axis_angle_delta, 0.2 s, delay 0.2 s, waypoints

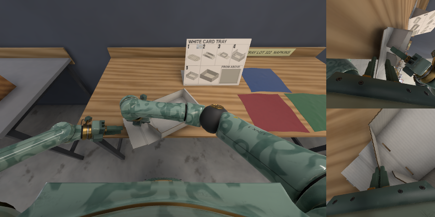R 427 114 46, 26 -2 -97, -8 -100 -1, 2. L 371 225 54, 30 -81 -51, 17 -48 86, 26. Base. Head 0 54. Camera 136 0 571, 58 0 -81, 0 -100 0

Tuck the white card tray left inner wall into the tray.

right position: 0.0 -0.1 -0.1; rotation: 0.84 -0.01 0.55 0.5; gripper: 0.3
left position: -2.1 -2.3 -0.2; rotation: -0.15 0.01 0.99 7.0
base: 0.0 0.0 0.0
head: -0.3 0.0
